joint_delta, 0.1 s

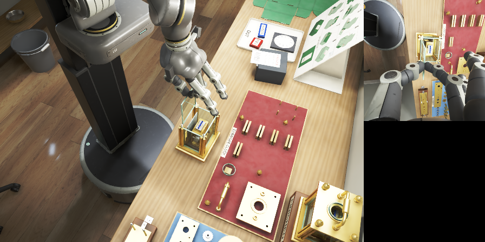R joints 3 4 -3 129 -4 49 -38, 463 -14 266, 10 9 -99, 97 21 11, 0, tips 0 -11 175, 30 94 177, 0 8 177, -30 95 176. Torso joints 873. Base. Camera 799 -410 885, -38 41 -83, 75 66 -1

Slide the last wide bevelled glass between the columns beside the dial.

R501508500505508483500501t500516492i500500500m500475486r500501500 B500500500
